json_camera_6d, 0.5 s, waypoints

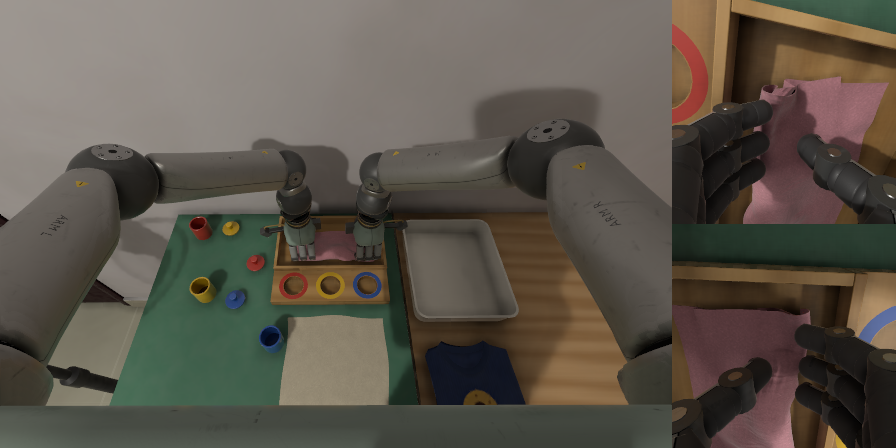R 79 69 853, -1 54 84, 12 83 -54, 18, tips 0 -17 145, 23 16 146, 0 18 146, -23 14 146. L -92 67 856, -1 54 84, -13 -84 53, 18, tips 0 18 145, 23 -17 146, 0 -18 146, -23 -19 147. Base. Camera 798, 0 -58 -82
{"right": {"position": [0.079, 0.069, 0.853], "rotation": [0.993, -0.095, 0.076, 0.121, 0.834, -0.538], "gripper": 0.018, "thumb": [0.000, -0.017, 0.145], "index": [0.023, 0.016, 0.146], "middle": [0.000, 0.018, 0.146], "ring": [-0.023, 0.014, 0.146]}, "left": {"position": [-0.092, 0.067, 0.856], "rotation": [-0.991, 0.108, -0.076, -0.132, -0.837, 0.532], "gripper": 0.018, "thumb": [0.000, 0.018, 0.145], "index": [0.023, -0.017, 0.146], "middle": [0.000, -0.018, 0.146], "ring": [-0.023, -0.019, 0.147]}, "base": [0.000, 0.000, 0.000]}

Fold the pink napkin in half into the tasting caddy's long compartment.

{"right": {"position": [0.079, 0.046, 0.821], "rotation": [0.993, -0.095, 0.077, 0.121, 0.833, -0.540], "gripper": 0.023, "thumb": [0.000, -0.022, 0.145], "index": [0.023, 0.019, 0.146], "middle": [0.000, 0.020, 0.146], "ring": [-0.023, 0.020, 0.147]}, "left": {"position": [-0.092, 0.045, 0.825], "rotation": [-0.991, 0.107, -0.076, -0.132, -0.836, 0.533], "gripper": 0.024, "thumb": [0.000, 0.021, 0.145], "index": [0.023, -0.020, 0.146], "middle": [0.000, -0.020, 0.147], "ring": [-0.023, -0.019, 0.147]}, "base": [0.000, 0.000, 0.000]}
